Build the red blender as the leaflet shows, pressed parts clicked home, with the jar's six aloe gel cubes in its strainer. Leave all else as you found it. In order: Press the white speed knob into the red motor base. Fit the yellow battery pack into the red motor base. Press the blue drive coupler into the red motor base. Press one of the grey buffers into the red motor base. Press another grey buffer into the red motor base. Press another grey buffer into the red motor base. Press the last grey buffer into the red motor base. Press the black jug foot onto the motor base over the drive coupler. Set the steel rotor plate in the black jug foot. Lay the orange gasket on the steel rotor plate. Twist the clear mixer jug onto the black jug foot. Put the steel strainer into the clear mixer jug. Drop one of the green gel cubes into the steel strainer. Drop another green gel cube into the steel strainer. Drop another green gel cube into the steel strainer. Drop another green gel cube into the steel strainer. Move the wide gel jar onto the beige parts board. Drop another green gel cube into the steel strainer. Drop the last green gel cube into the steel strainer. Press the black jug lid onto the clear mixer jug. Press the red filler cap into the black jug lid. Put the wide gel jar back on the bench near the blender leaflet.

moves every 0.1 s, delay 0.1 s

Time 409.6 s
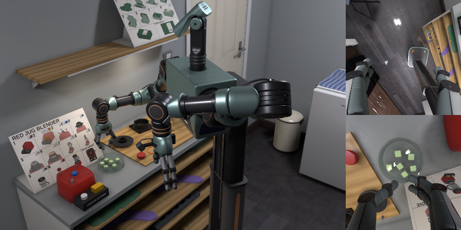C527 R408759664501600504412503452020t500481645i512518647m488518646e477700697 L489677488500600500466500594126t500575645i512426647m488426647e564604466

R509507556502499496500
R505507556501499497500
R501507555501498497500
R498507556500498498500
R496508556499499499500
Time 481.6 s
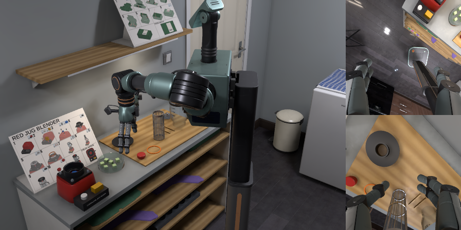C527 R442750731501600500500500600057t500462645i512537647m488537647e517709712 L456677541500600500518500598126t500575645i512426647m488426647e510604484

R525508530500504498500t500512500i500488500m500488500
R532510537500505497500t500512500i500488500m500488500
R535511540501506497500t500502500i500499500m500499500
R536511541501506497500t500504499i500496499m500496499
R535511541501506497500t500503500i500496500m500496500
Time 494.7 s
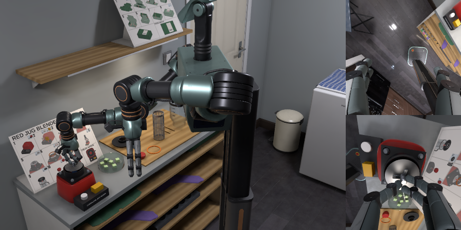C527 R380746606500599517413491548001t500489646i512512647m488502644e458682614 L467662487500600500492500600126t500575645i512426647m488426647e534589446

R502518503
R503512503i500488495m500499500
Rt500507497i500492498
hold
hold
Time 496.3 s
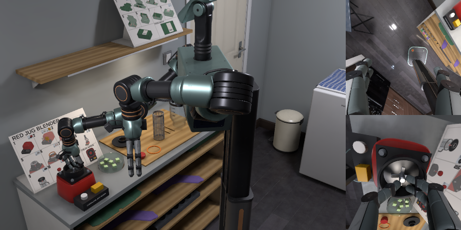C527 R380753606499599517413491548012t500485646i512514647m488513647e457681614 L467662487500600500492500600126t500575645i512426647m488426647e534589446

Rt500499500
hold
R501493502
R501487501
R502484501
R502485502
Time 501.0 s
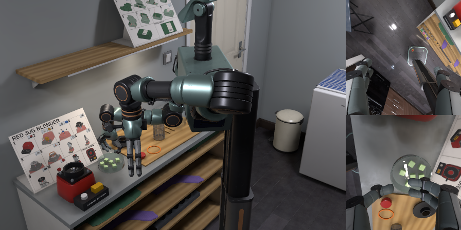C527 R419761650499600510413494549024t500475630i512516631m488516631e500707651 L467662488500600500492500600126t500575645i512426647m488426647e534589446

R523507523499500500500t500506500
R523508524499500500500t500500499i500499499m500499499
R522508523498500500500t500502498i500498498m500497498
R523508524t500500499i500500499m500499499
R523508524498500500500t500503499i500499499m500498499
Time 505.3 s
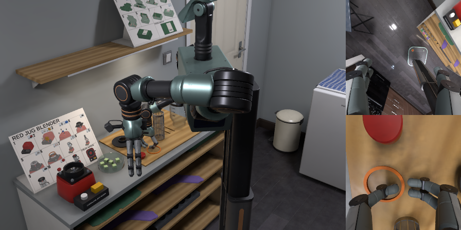C527 R460785695500600500413500549016t500483629i512516630m488516631e529686690 L467662488500600500492500600126t500575645i512426647m488426647e533589446

hold
R500500500
hold
R501500500
R501500500
R501501500
hold
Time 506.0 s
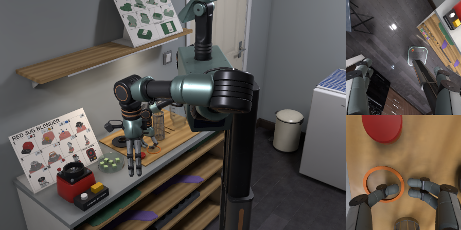C527 R460785695500600500413500549016t500483629i512516630m488516631e528686690 L467662488500600500492500600126t500575645i512426647m488426647e533589446

hold
hold
Rt500505500i500495500m500495500
hold
Rt500505500i500495500m500495500
Rt500504500i500495500m500495500
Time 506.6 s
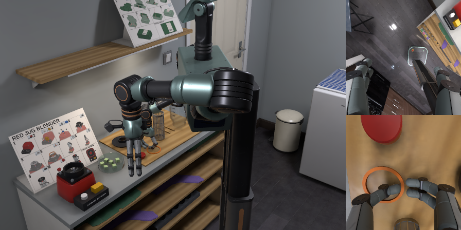C527 R460786695500600500413500549008t500487629i512512631m488512631e528687690 L467662488500600500492500600126t500575645i512426647m488426647e533589446

Rt500503500i500495500m500495500
Rt500503500i500495500m500495500
Rt500504500i500496500m500495500
R501500500t500500499i500499500m500499500
Rt500502498i500498498m500499498
Rt500503497i500497498m500498498
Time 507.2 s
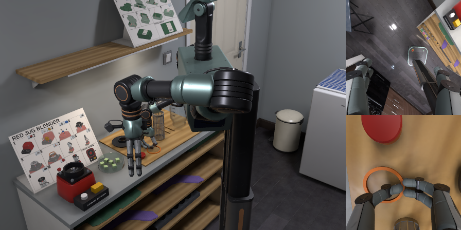C527 R460786695500600500413500549000t500490630i512507631m488507631e528687690 L467662488500600500492500600126t500575645i512426647m488426647e533589446

Rt500503498
hold
hold
R498490496500499500500
R493479492500498500500
R486468486500497501500
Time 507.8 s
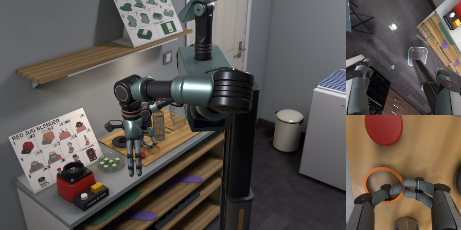C527 R459783694500600500413500548000t500490630i512507631m488507631e528686690 L467662488500600500492500600126t500575645i512426647m488426647e533589446

R480460480500496502500
R476457475500495502500
R475457474499494502500
R474456474499494502500
R475457475500494502500
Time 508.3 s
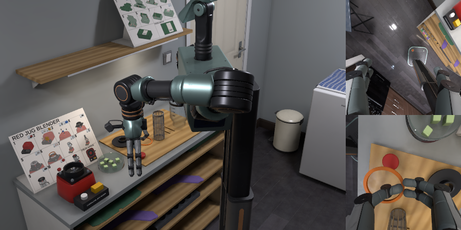C527 R446760680496600499408497539000t500490630i512507631m488507631e523680697 L467662488500600500492500600126t500575645i512426647m488426647e533589446

R475458474500495502500
R473460472500494503500
R470466470500493503500
R467472467500493503500
R465480464500492503500
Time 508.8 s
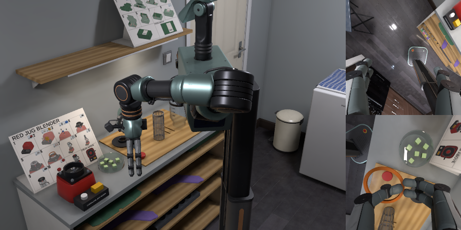C527 R433742667492600499405493530000t500490630i512507631m488507631e515686691 L467662488500600500492500600126t500575645i512426647m488426647e533589446

R464488462500492503500
R463494461500492503500
R462498460501491504500
R462500461501491504500
R462500462501492504500
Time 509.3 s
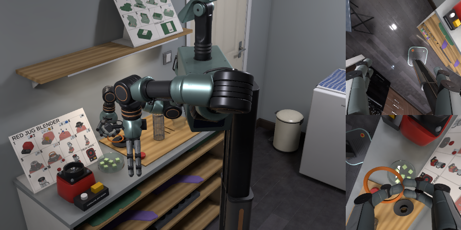C527 R410738644486599497402487513000t500490630i512507631m488507631e494705655 L467662487500600500492500600126t500575645i512426647m488426647e534589446

R461500461501492504500
R463502462501492504500
R462504462501491504500
R462505463501492504500
R463506463501492504500
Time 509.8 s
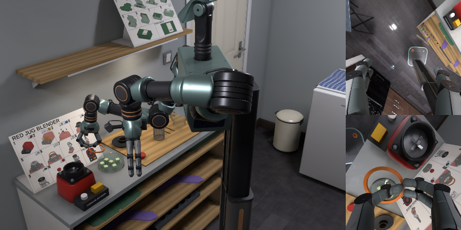C527 R391740625481598497402481499000t500490630i512507631m488507631e481703635 L467662487500600500492500600126t500575645i512426647m488426647e534589446

R463507462501492504500
R465507464501492504500
R469506469501493504500
R476505477501495503500
R484503485501497502500
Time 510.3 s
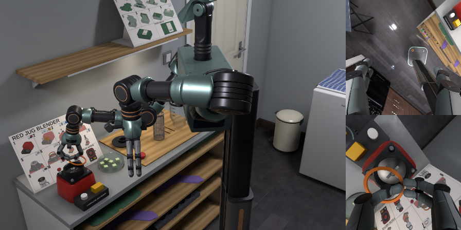C527 R372744605476597496404476485000t500490630i512507631m488507631e465690619 L467662487500600500492500600126t500575645i512426647m488426647e534589446

R494501494500498502500
R499499499
hold
hold
hold
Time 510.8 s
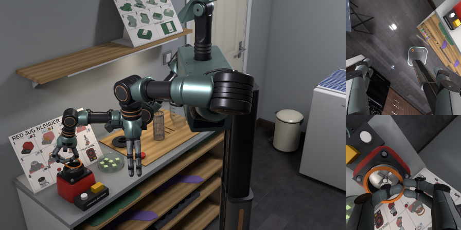C527 R370744603474597496405474483000t500490630i512507631m488507631e463689618 L467662488500600500492500600126t500575645i512426647m488426647e534589446

hold
R501499502
R501499503
hold
hold
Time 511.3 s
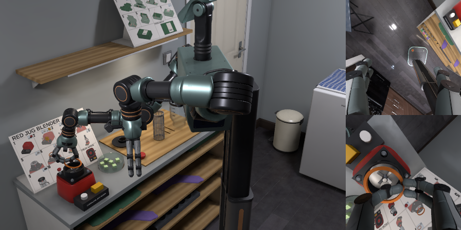C527 R369744603474597496405474483000t500490630i512507631m488507631e463689618 L467662487500600500492500600126t500575645i512426647m488426647e534589446

hold
hold
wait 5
R502505501500500499500
R503510501
R502512502
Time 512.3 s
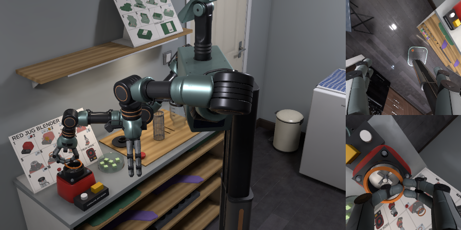C527 R370746603475597496405475483000t500490630i512507631m488507631e463689618 L467662487500600500492500600126t500575645i512426647m488426647e534589446

R502513502
R501513501i500496498
R501511501
R501506501
hold
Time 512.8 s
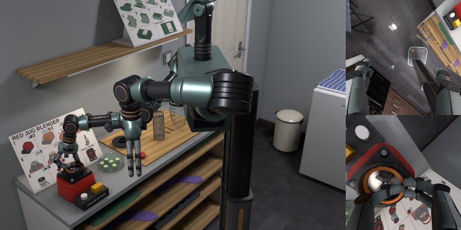C527 R370753603476597496405475483000t500490629i512507631m488507631e463688619 L467662487500600500492500600126t500575645i512426647m488426647e534589446

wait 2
Rt500502499i500497498m500498499
Rt500501500i500499500m500499500
Rt500499500i500501500m500501500
Rt500498500i500502500m500502500
Rt500496500i500504500m500504500
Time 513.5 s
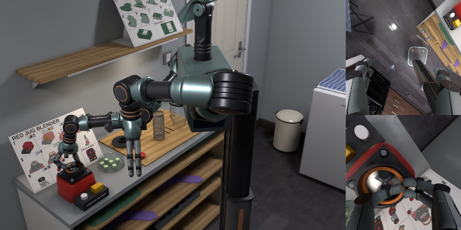C527 R370753603476597496405475483001t500490629i512508631m488508631e463688619 L467662487500600500492500600126t500575645i512426647m488426647e534589446

Rt500495500i500505500m500505500
Rt500494500i500506500m500505500
Rt500495500
Rt500496500i500502500
hold
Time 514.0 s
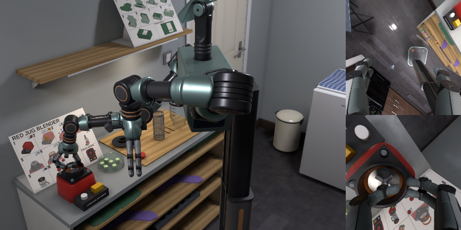C527 R370753603476597496405475483014t500483629i512514631m488513631e462688619 L467662487500600500492500600126t500575645i512426647m488426647e534589446

R502498501
R501492501
R501486501t500500501
R501488501t500502501
Rt500503500
hold
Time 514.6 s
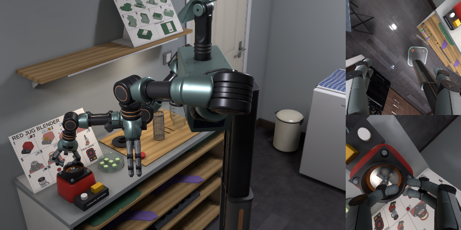C527 R370749603475597496405475483013t500484630i512514631m488514631e463689619 L467662487500600500492500600126t500575645i512426647m488426647e534589446

hold
R501490501
R501483501
R501481501
R501483501
R501489501
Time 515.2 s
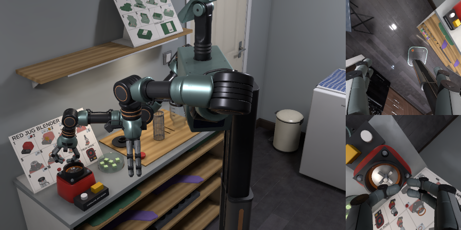C527 R370744603475597496405475483012t500485629i512514631m488514631e463689618 L467662487500600500492500600126t500575645i512426647m488426647e534589446

hold
R501499501
hold
Rm500501500
Rt500489507i500511507m500511507
Rt500460513i500540514m500540514
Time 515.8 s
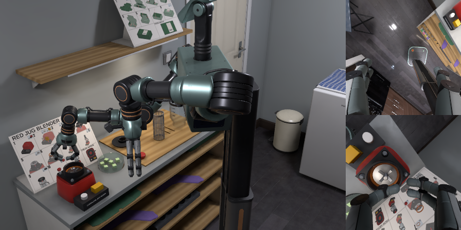C527 R370741603475597496405475483013t500485630i512514631m488514631e463688618 L467662487500600500492500600126t500575645i512426647m488426647e534589446

Rt500431505i500570506m500570506
Rt500428490i500573491m500574491
Rm500549485
Rt500476486i500525486m500525486
hold
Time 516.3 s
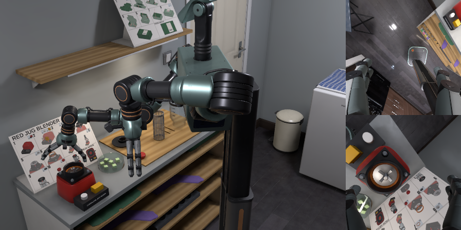C527 R370741603475597496405475483126t500403630i512596633m488596633e463688618 L467662487500600500492500600126t500575645i512426647m488426647e534589446

hold
R507496510499505499500t500504503i500495502m500495503
R514493521498510498500t500509507i500492505m500492505
R523491535497516497500t500506505i500496504m500495504
R529490545496521496500t500502502i500497502m500497502
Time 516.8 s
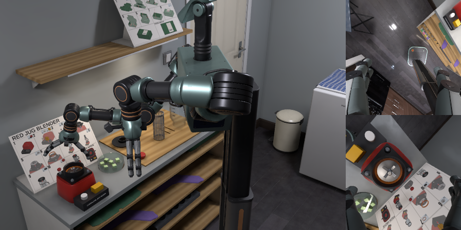C527 R375739611477597497403477497126t500405631i512595633m488595633e467693622 L467662487500600500492500600126t500575645i512426647m488426647e534589446

R532491549495523496500t500503503i500496502m500495503
R533492550495523496500i500498500m500496501
R533492550496523495500t500504503i500497501m500497501
R531491548497523495500t500505504i500496502m500497502
R530492546497522496500t500516508i500487506m500489506
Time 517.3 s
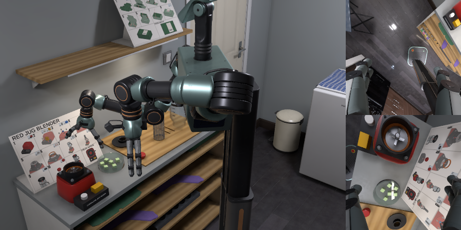C527 R390735634483599497407485535126t500408634i512591635m488591635e475699638 L467662488500600500492500600126t500575645i512426647m488426647e534589446

R528493543497520496500t500503502i500497502m500498502
R522494532498515497500t500497498i500502499m500501499
R514496522499510498500i500505498
R508498511499505498500
R503498503500502499500t500498499
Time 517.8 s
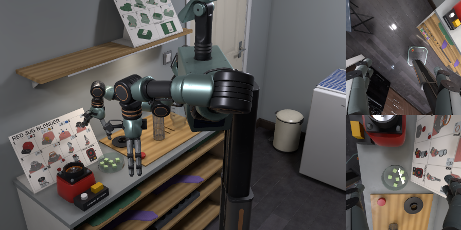C527 R401733652487599498420491560126t500411636i512588637m488588637e483699658 L467662488500600500492500600126t500575645i512426647m488426647e534589446

Rm500501500
R500499499
hold
hold
B496499496
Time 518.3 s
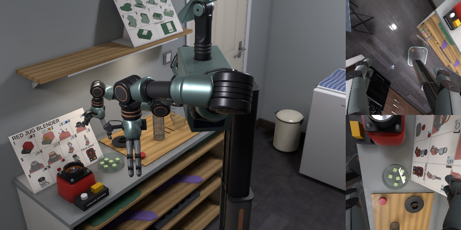C527 R401732652488599498421492561126t500409635i512589637m488590636e483699659 L467662487500600500492500600126t500575645i512426647m488426647e534589446

B486498487
B471497473
B456496461
B446495452
B443494449
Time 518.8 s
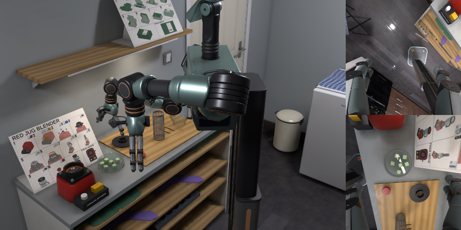C527 R421733666489599500427492567126t500409635i512589637m488590637e501699665 L471663497501600500501500600126t500575645i512426647m488426647e536590448

B444494449
B449495453
R493502498 B459496462
B474498475
hold
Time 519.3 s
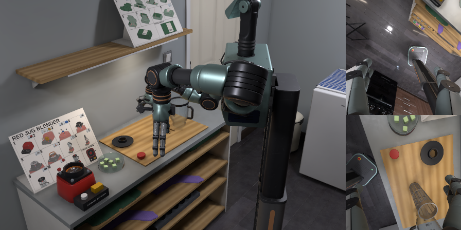C527 R466732689487599501439491579126t500409635i512589637m488590637e544699674 L490662513500600500518500598126t500575645i512426647m488426647e541588455

hold
hold
hold
hold
hold
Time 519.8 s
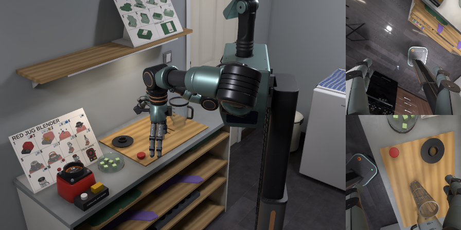C527 R465733689488599501439492579126t500409635i512589637m488590637e548699674 L486663513501600500519500598126t500575645i512426647m488426647e541589456

hold
hold
hold
hold
hold
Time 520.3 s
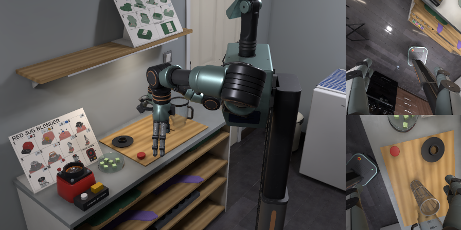C527 R467732689488599501439492579126t500409635i512589637m488590637e548699674 L488662513500600500519500598126t500575645i512426647m488426647e541589456

R508499511500503500500t500508506i500492506m500492506
R516499524499507499500t500502501i500498501m500498501
R523500537498512499500t500512506i500490505m500490505
R528500546498515498500t500505503i500495503m500494503
R529500552498516498500t500501501i500498502m500497502
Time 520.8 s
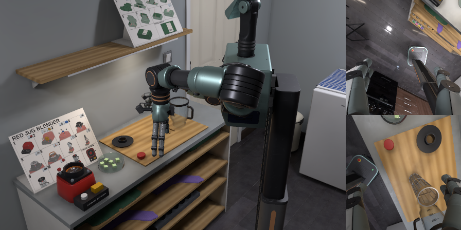C527 R475733703490600501452494588126t500419641i512581641m488581641e556694687 L488662513500600500519500598126t500575645i512426647m488426647e541589455

R528501552498516498500t500499501i500499502m500499502
R528501551498517498500t500501502i500498502m500499502
R530500551499517498500t500502501i500497501m500499500
R530499550499516498500t500517506i500485505m500486505
R530499550499516497500t500502501i500499501m500499501
